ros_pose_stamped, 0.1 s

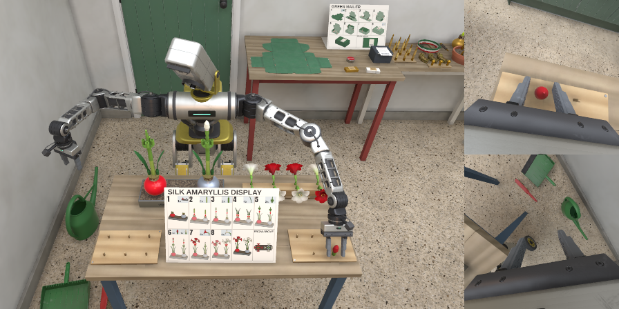R 191 -585 89, 0 0 -100, -45 -89 0, 64. L 626 523 36, 61 0 -80, 0 -100 0, 45. Base. Camera 1368 65 1254, -73 4 -68, 3 100 3
right_pose: {position: {x: 0.1911, y: -0.5853, z: 0.0892}, orientation: {x: -0.973, y: 0.232, z: -0.001, w: 0.000}}
right_gripper: {position: 0.0639}
left_pose: {position: {x: 0.6258, y: 0.5233, z: 0.0365}, orientation: {x: -0.948, y: 0.000, z: -0.319, w: 0.001}}
left_gripper: {position: 0.0450}
base: {forward: 0.0000, left: 0.0000, turn_left: 0.000}

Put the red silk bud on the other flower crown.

left_pose: {position: {x: 0.6260, y: 0.5237, z: 0.0350}, orientation: {x: -0.948, y: 0.000, z: -0.320, w: 0.001}}
base: {forward: -0.0003, left: -0.0001, turn_left: 0.000}
